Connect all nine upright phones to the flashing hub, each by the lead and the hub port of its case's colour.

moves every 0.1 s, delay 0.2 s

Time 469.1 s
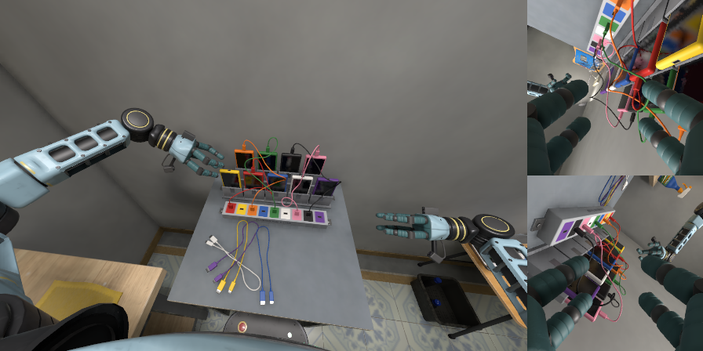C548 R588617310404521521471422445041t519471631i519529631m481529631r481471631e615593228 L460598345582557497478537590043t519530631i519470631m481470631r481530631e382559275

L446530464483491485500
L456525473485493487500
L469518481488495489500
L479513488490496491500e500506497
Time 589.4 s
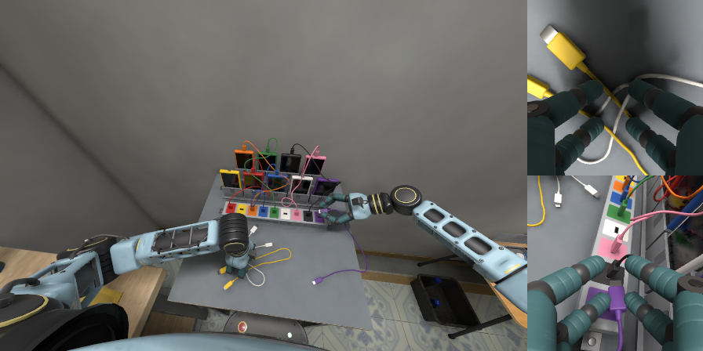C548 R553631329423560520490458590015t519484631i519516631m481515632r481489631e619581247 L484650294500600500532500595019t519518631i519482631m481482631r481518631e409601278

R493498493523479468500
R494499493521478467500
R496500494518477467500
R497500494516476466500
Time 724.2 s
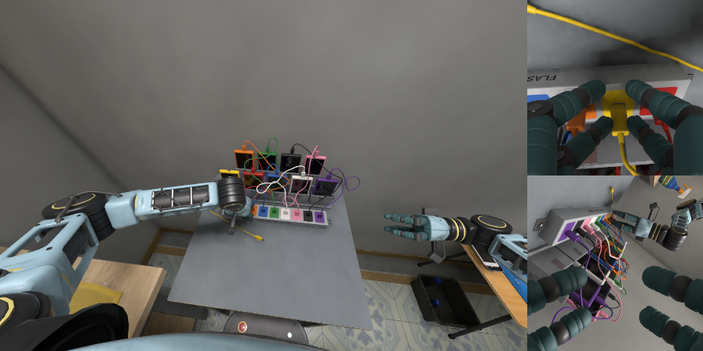C548 R589618310405521521471422445037t519473611i519527611m481527611r481473611e624575231 L480641334498594533401493514015t519516631i519485631m481492632r481518634e407582294

L499508500
L498507500
hold
hold
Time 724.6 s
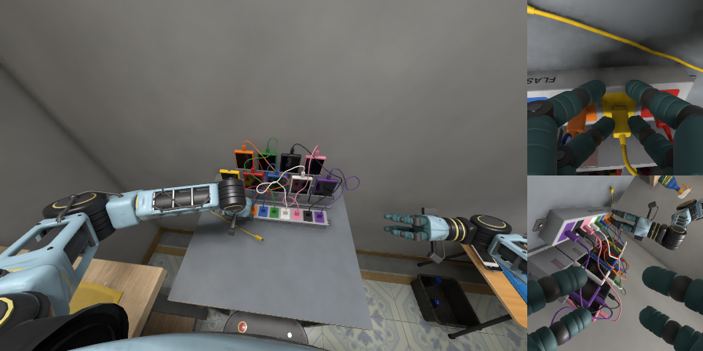C548 R589618311404521521471422445037t519473611i519527611m481527611r481473611e624575232 L480642335499594534401493514015t519516631i519485631m481493632r481519634e408582295

hold
hold
hold
hold
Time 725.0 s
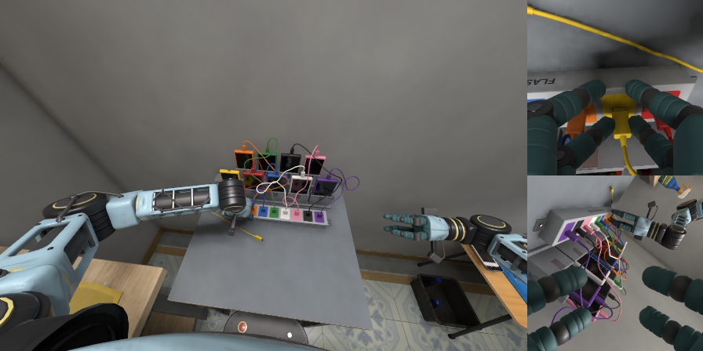C548 R589618311405521521471422445037t519473611i519527611m481527611r481473611e624575232 L480642335499594534401493514015t519516631i519485631m481493631r481519634e407582295

hold
hold
hold
hold
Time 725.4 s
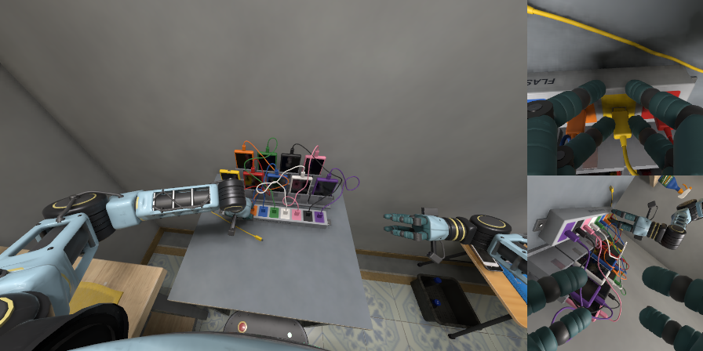C548 R589618311405521521471422445037t519473611i519527611m481527611r481473611e624575232 L480642335499594534401493514015t519516631i519485631m481493631r481519634e407582295

hold
hold
hold
hold
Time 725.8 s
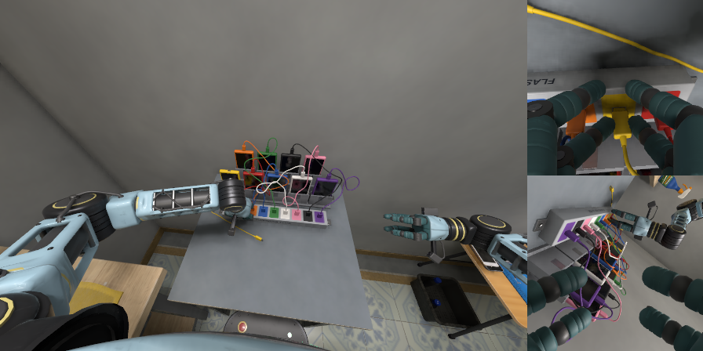C548 R589618311405521521471422445037t519473611i519527611m481527611r481473611e624575232 L480642335499594534401493514015t519516631i519485631m481493631r481519634e407582295

hold
hold
hold
hold
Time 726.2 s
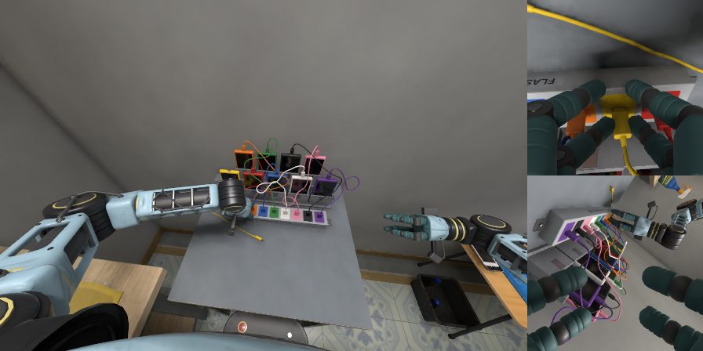C548 R589618311405521521471422445037t519473611i519527611m481527611r481473611e624575232 L480642335499594534401493514015t519516631i519485631m481493631r481519634e407582295

hold
hold
hold
hold
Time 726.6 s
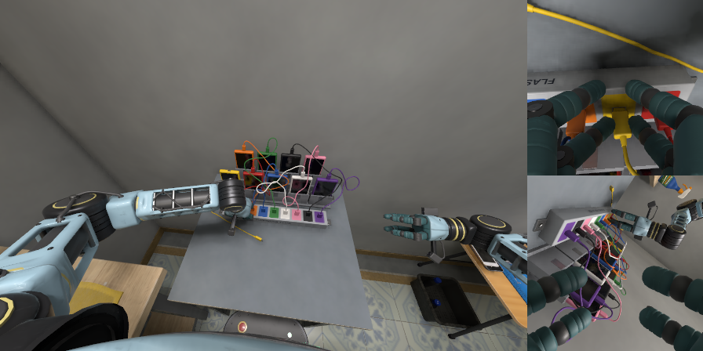C548 R589618311405521521471422445037t519473611i519527611m481527611r481473611e624575232 L480642335499594534401493514015t519516631i519485631m481493631r481519634e407582295

hold
hold
hold
hold
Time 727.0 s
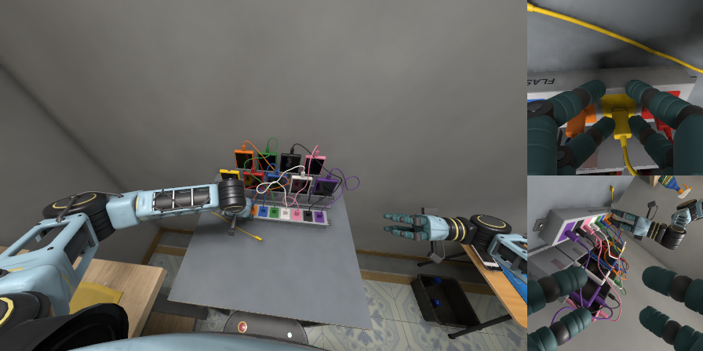C548 R589618311405521521471422445037t519473611i519527611m481527611r481473611e624575232 L480642335499594534401493514015t519516631i519485631m481493631r481519634e407582295

hold
hold
L499502499m500509496r500489497
L499500499500500500500m500502500r500498500
L500499499t500502500i500498500m500498500r500502500
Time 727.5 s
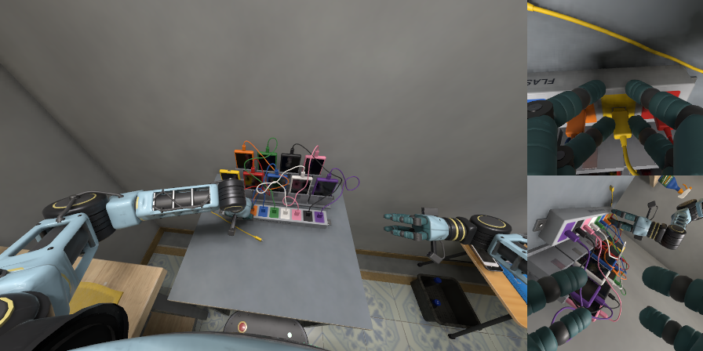C548 R589618311405521521471422445037t519473611i519527611m481527611r481473611e624575232 L480642335498594534401493514015t519516631i519485631m481493631r481520634e407582295

L499499499t500504500i500496500m500496500r500503499
L498496500500499498500t500503500i500497500m500496499r500503499
L496492501500498496500t500501500m500497500
L495489501500498495500m500491500r500502499
